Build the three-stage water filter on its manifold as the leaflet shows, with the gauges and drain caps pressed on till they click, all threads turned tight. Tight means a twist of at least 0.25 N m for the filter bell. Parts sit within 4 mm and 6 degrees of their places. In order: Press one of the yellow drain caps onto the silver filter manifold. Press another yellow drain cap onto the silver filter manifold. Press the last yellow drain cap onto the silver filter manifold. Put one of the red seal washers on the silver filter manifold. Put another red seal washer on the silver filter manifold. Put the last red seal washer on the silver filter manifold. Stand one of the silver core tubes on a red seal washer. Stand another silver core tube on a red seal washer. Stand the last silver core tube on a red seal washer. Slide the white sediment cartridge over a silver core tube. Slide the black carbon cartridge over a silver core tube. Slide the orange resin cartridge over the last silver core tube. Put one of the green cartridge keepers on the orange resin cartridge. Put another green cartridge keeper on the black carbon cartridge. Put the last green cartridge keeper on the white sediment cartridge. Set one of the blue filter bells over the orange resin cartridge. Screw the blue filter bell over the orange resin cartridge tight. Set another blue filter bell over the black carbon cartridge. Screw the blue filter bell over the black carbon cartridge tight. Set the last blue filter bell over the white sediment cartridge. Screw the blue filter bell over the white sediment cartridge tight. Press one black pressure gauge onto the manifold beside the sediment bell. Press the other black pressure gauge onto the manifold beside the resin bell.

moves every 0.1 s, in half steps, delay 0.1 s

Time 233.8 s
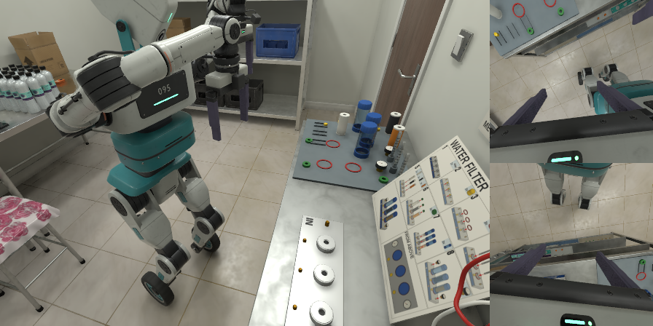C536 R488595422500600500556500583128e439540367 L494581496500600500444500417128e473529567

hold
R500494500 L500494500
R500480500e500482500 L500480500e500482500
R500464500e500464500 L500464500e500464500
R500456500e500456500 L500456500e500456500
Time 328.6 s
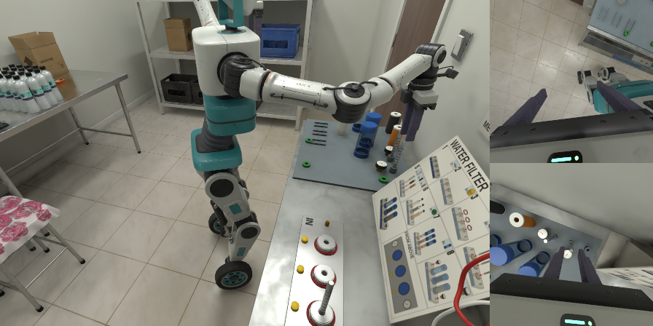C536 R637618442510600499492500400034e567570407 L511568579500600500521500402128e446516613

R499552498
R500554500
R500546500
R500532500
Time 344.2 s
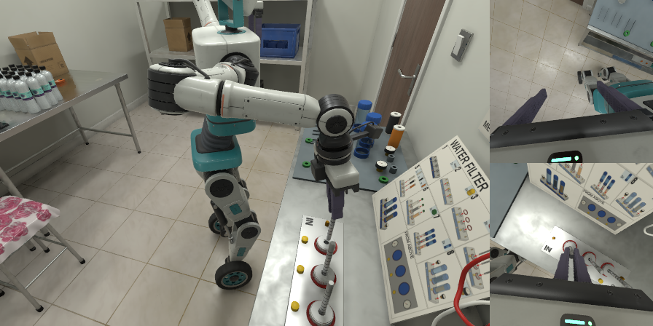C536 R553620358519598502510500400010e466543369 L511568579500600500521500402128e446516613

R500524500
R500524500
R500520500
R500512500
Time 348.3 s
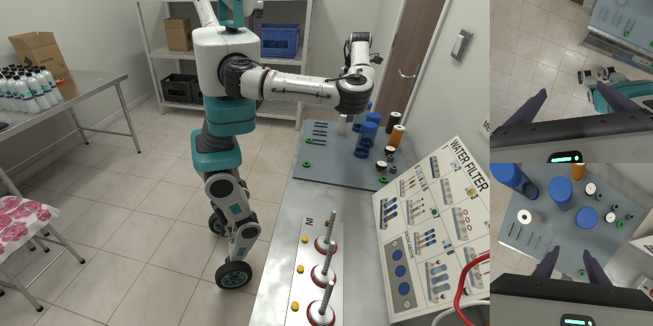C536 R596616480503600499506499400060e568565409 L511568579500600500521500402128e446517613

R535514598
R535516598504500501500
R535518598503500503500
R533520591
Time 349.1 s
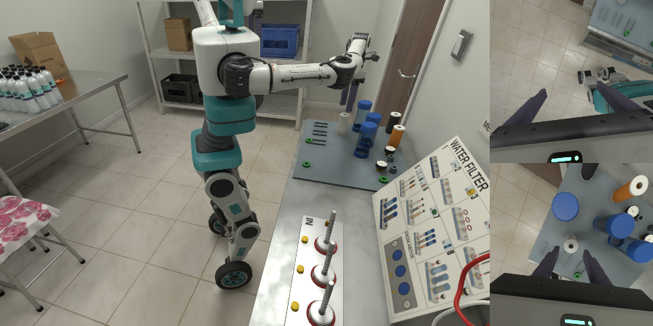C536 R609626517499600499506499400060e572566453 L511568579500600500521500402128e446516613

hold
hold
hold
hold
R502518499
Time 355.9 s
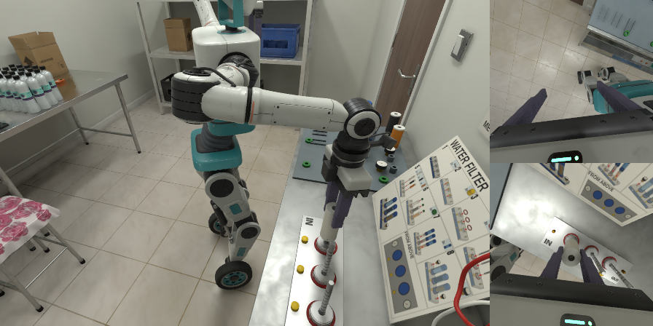C536 R551625358499600500510500400041e478546364 L511568579500600500521500402128e446516613

R500528500
R500522500
R500512500
hold
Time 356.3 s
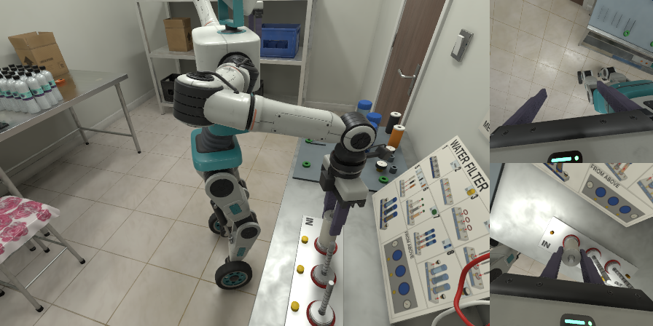C536 R551631358500600500510500400041e478547364 L511568579500600500521500402128e446516613

hold
R500502500500500500515
hold
hold
hold
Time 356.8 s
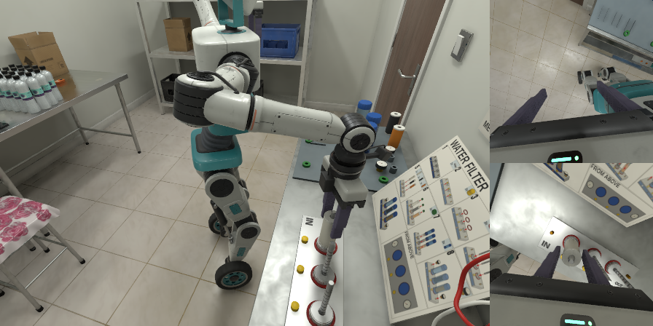C536 R551631358500600500510500400056e478547364 L511568579500600500521500402128e446516613

R500488500
R500466500
R501440502
R507416511e498498501
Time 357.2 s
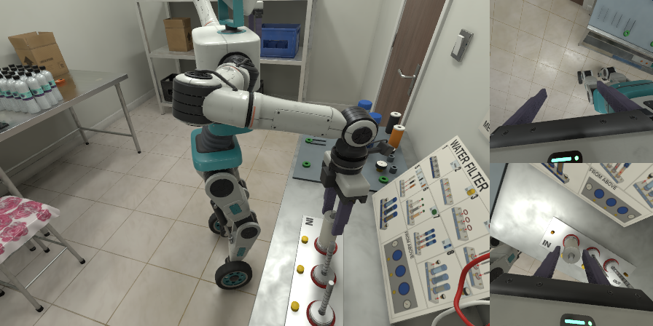C536 R551626358500600500510500400056e478547364 L511568579500600500521500402128e446516613

R523420528501500498504e514506496
R546444556501502498500
R562474573501502498500
R568502581501502496500
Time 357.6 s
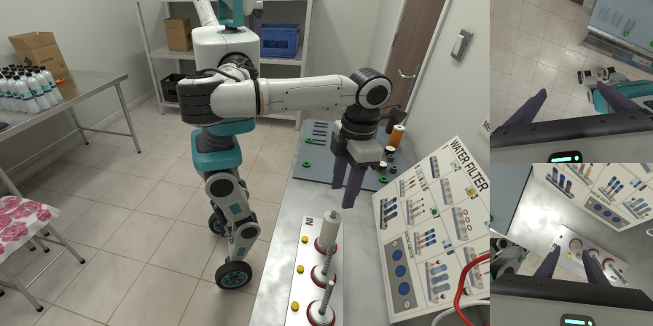C536 R558611366501600500509500400056e481547363 L511568579500600500521500402128e446516613

R564514578501502496500
R560516572501502496500
R549514559501502496500
R534510541
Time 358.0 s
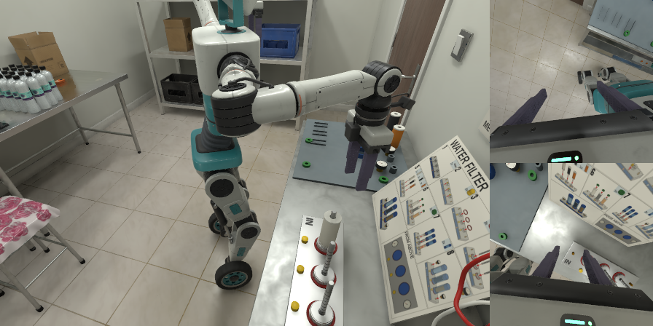C536 R573614384504600500507500400060e499553361 L511568579500600500521500402128e446516613

R520506525
hold
hold
hold
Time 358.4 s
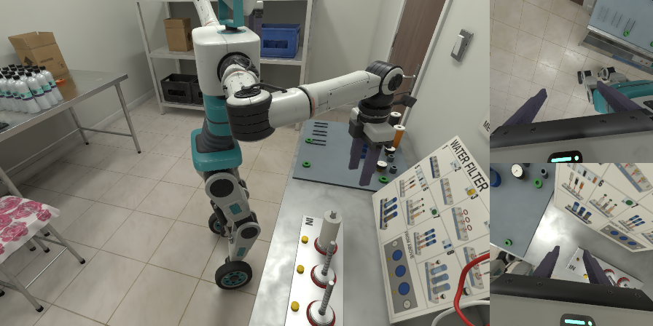C536 R576615387504600500507500400060e502554361 L511568579500600500521500402128e446516613

hold
B500500503
B500500510
B500500521
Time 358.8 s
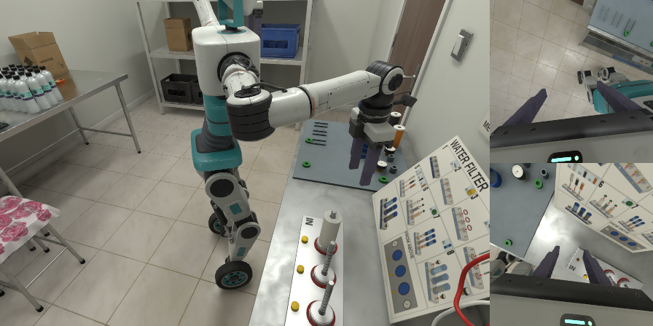C536 R576615388505600500508500400060e503554361 L510568579500600500521500402128e445516613

R501500502 B500500533
B500500544
L498500501 B500500553
B500500560
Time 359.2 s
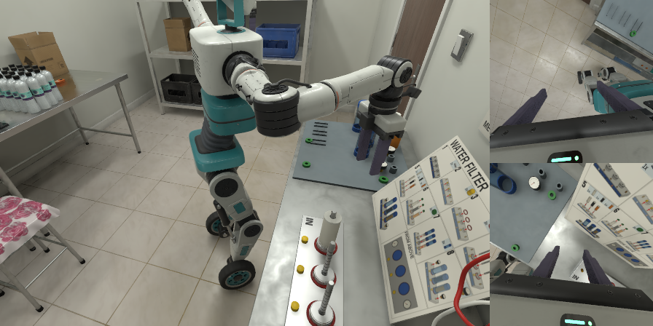C536 R588615400504600501519500402060e515554364 L501568583500600500532500405128e434516610

B500500567
R502500501 B500500572
B500500576
B500500577
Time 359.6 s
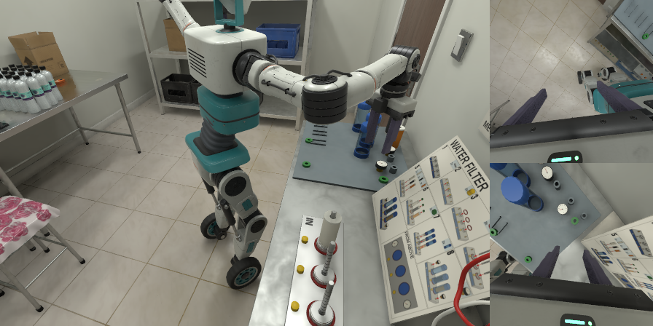C536 R605615427504600502539500408060e541554376 L481568587500600500551500414128e412517601

B500500577
B500500575
B500500572
B500500567
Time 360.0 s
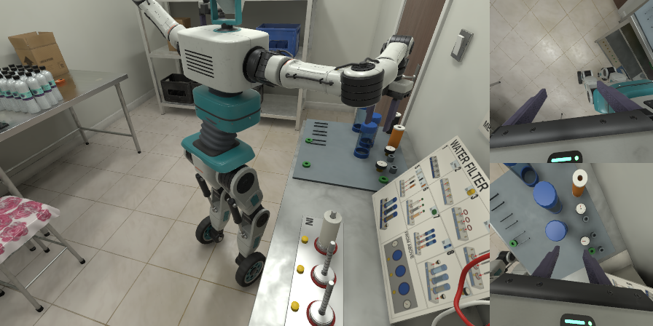C536 R618615464503600503561500421060e572554401 L457568586500600500571500430128e384517579

B500500560
B500500552
B500500543
B500500533
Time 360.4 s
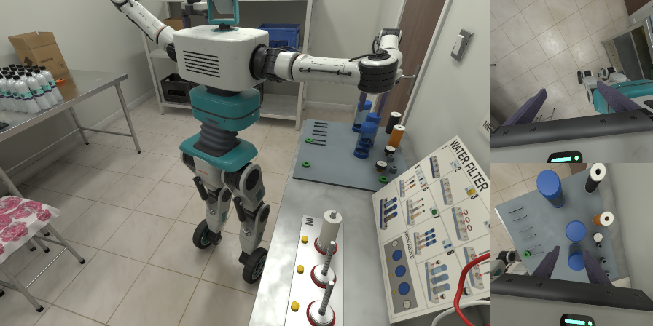C536 R621615486503600503572500431060e583554415 L443568583500600500581500442128e373517567

R499500498 L502500501 B500500522
B500500510
R501500498
hold
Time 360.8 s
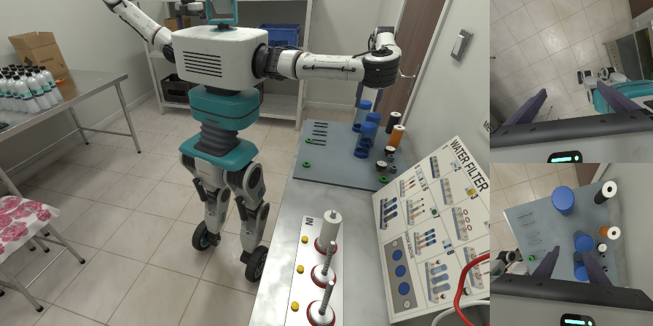C536 R621615494503600503576500435060e589554423 L439568581500600500584500446128e368516559

hold
hold
R516500503
R538500507500502500500
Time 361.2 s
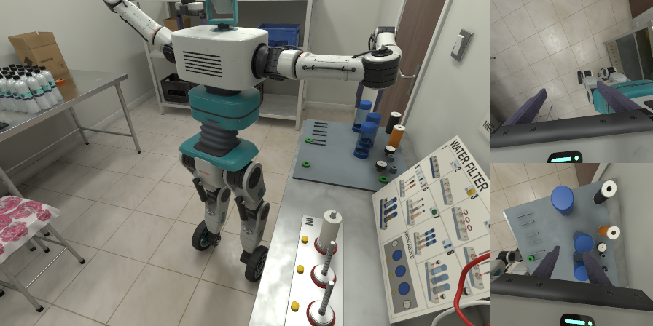C536 R621615494503600503576500435060e588554423 L439568581500600500584500446128e369516559

R559500520501502498500
R574500531502502499500
R583502535502502499500
R587502537501502496500
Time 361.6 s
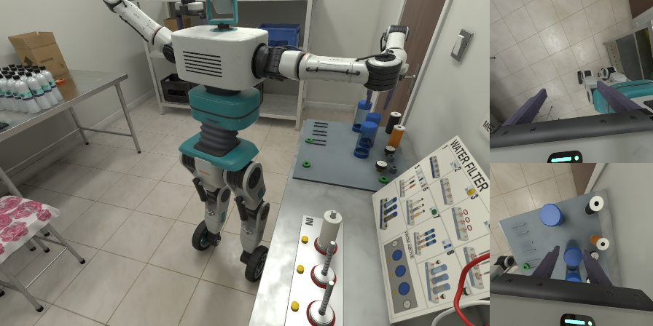C536 R635615499503600505575501434060e594558430 L439568581500600500584500446128e369516559

R587502538501502496500
R587506538502502494500
R587516537502502494500
R581524535
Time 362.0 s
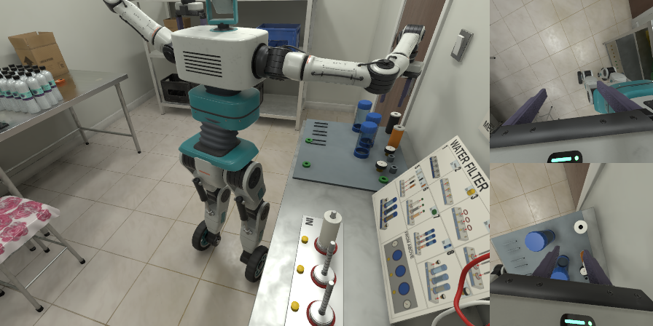C536 R656617508505600506574501433060e603568450 L439568581500600500584500446128e368516559

R565536528501500496500
R547544518
R527540508
R510530503
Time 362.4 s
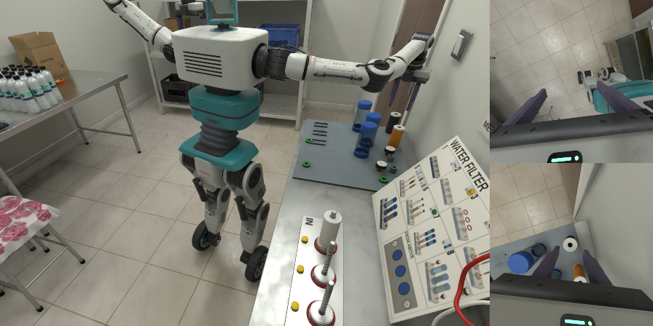C536 R666624512505600507574501433060e605571460 L439568581500600500584500446128e368516559

R502516501
hold
hold
R500514508
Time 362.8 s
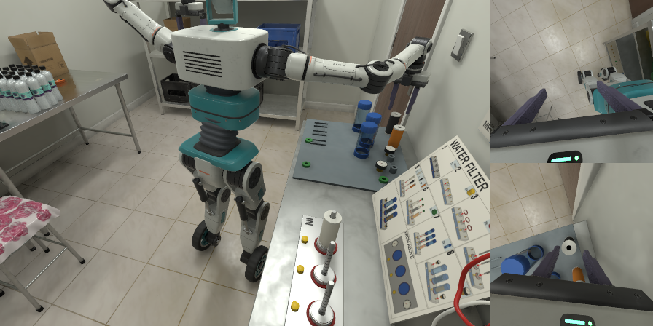C536 R667627512506600507574500433060e605572461 L439568581500600500584500446128e369516559

R499530516
R500544515
R501552504
R500546500
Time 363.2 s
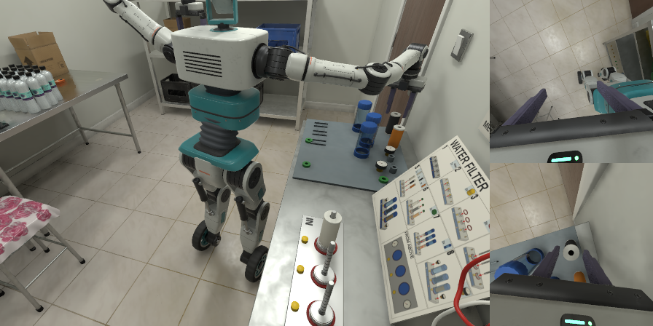C536 R667634515506600506574500433060e605574462 L439568582500600500584500446128e369516559

R500530500
R500514500
hold
R500500500
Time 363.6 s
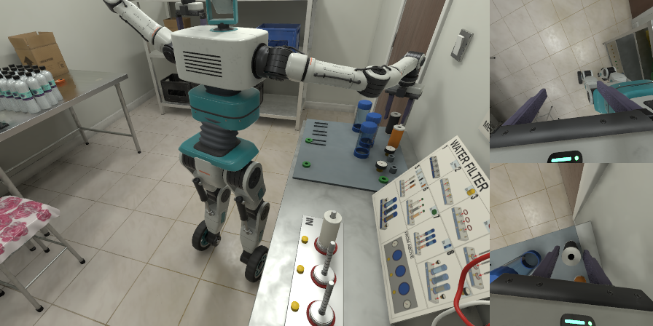C536 R666640515506600507574500433060e605576462 L439568581500600500584500446128e369516559

R500500500500502500460
R500500500500502500460
R500500500500500500460
R500500500500498500460
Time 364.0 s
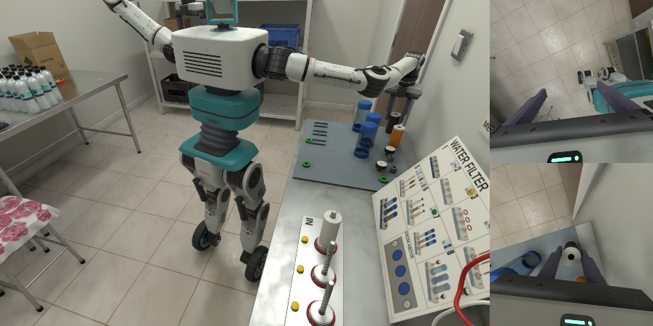C536 R666640515506600507573500432041e605576462 L439568581500600500584500446128e369516559

R500500500500500500490
R500500500500500500490
R500498500500500500490
R500482500
R500460500
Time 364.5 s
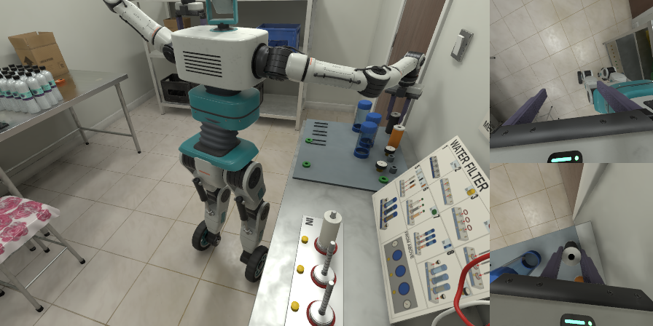C536 R666640515506600506574500432041e605576462 L439568581500600500584500446128e369516559

R498434499
R493414496
R484404489
R476402482
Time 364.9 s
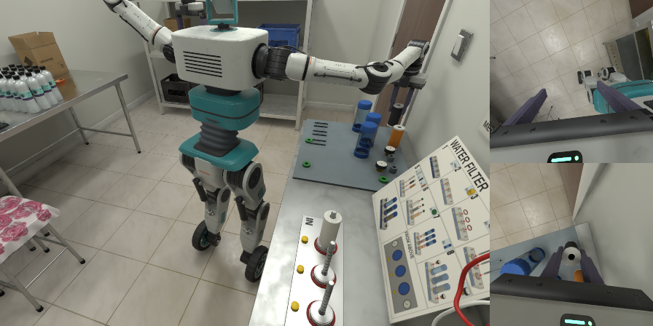C536 R665624514507600507574500432041e605571460 L439568581500600500584500446128e369516559

R466406475
R453416469
R441430459501498502500
R431444450
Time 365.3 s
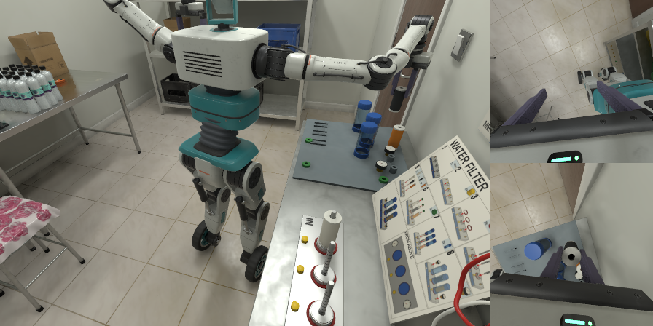C536 R659607509507600507574499432041e604566455 L439568581500600500584500446128e369516559

R422460445499498502500
R417472444
R413478441
R415480441501498502500
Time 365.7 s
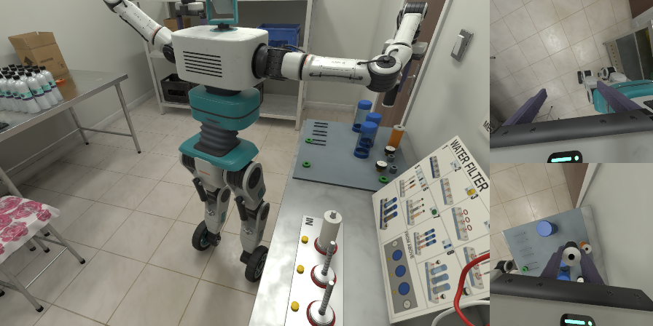C536 R640596496508599507574499433041e595559432 L439568581500600500584500446128e369516559

R422484447e448472430
R432486455499498504500e455482447
R450490466e465488462
R467494478e473486473
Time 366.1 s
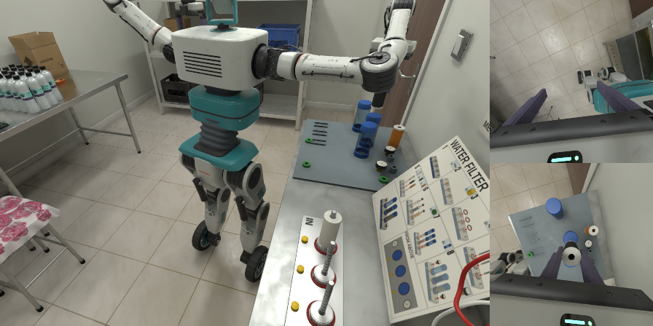C536 R624593485507600507575499434041e585554419 L439568581500600500584500446128e369516559

R483498489e484490485
Re497498497
hold
hold
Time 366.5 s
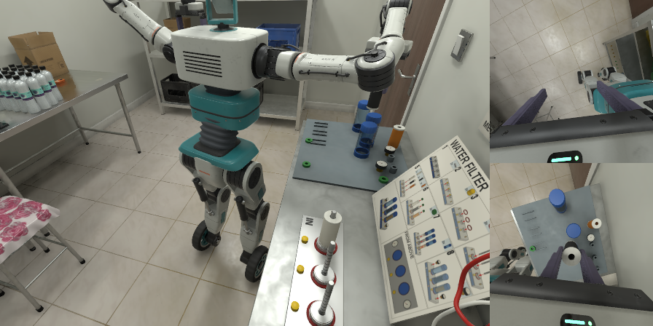C536 R621592482506600507575500434041e583553417 L439568581500600500584500446128e369516559

B500500499
B500500494
B500500484
B500500473
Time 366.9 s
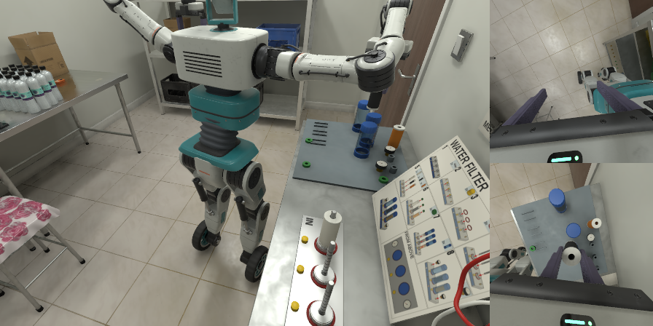C536 R621592482506600507575500434041e582553416 L439568582500600500584500445128e369516560

R501500498 B500500462
L502500501 B500500452
R501498498 B500500443
R499498498 B500500436
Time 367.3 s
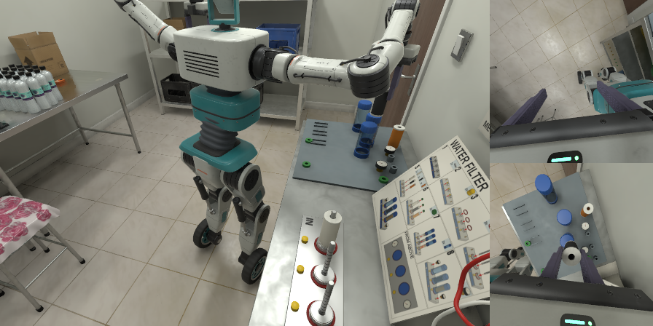C536 R618592462507600506566500424041e569553400 L451568585500600500576500435128e381516575

B500500431
B500500427
R500500500 B500500424
B500500422
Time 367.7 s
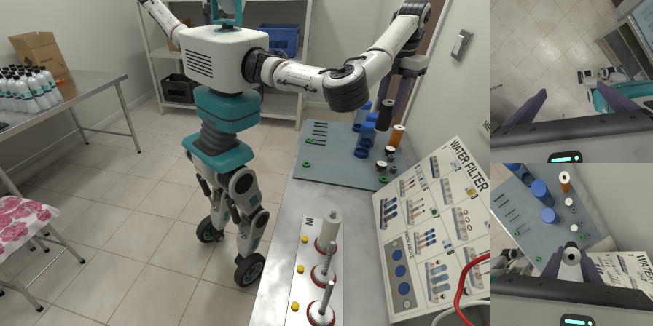C536 R609592435508600504550500414041e552553385 L469568587500600500562500422128e395516589

B500500423
B500500426
L500500500 B500500431
B500500437
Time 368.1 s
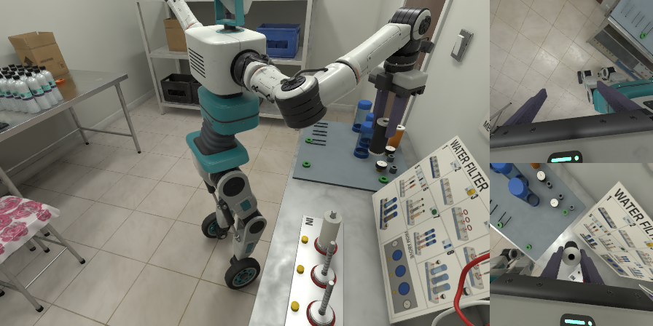C536 R592592404509600503529500404041e524553369 L491568585500600500542500409128e419516604

B500500444
B500500453
B500500462
B500500473
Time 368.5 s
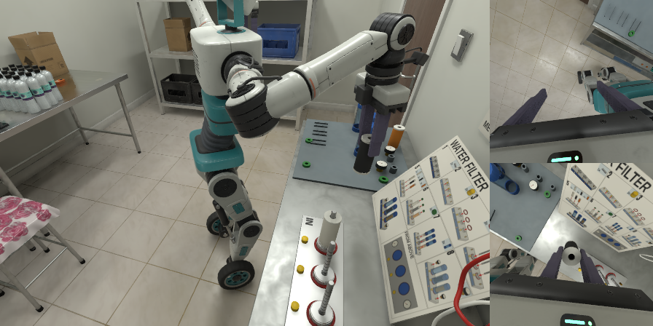C536 R574592384509600501512500401041e502553362 L506568581500600500526500403128e439516611

R501500502 B500500484
R503500503 L498500501
hold
hold
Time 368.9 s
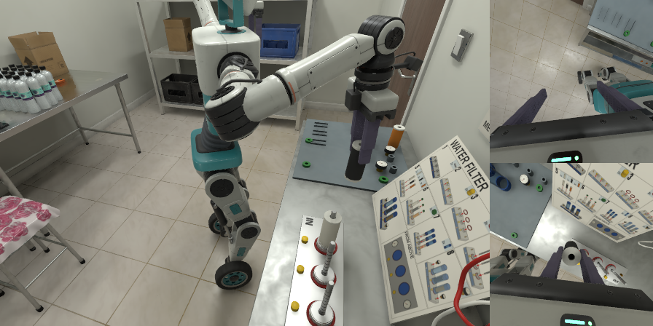C536 R568592379509600500506500400041e495553361 L511568579500600500521500402128e446516613

hold
R489500480e479490502
R477500458e457476506
R465498437500498500500e441472509
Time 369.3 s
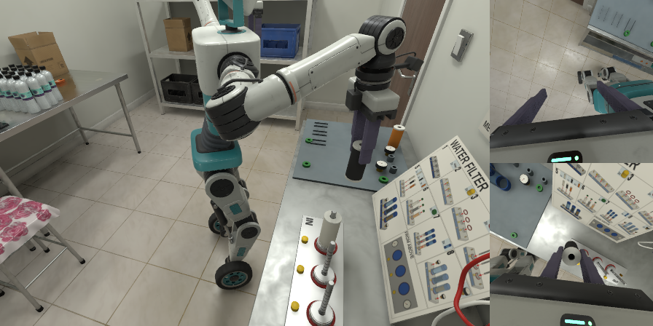C536 R568592378509600500506500400041e493552361 L511568579500600500521500402128e445516613

R455498420e437464515
R450498410e437470517
R448498407
R450500410498498499500
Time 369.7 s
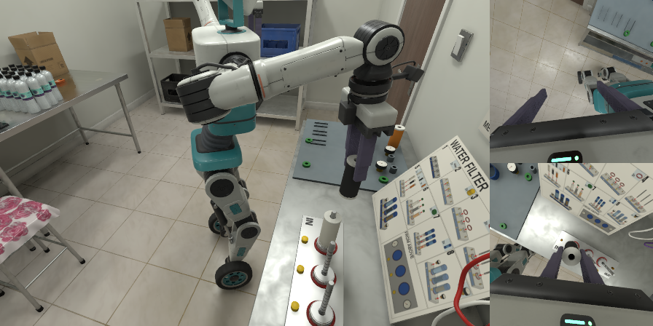C536 R557592359509600501507500400041e478545364 L510568579500600500521500402128e446516613

R452504410
R456510418
R460518432499498502500
R473524457
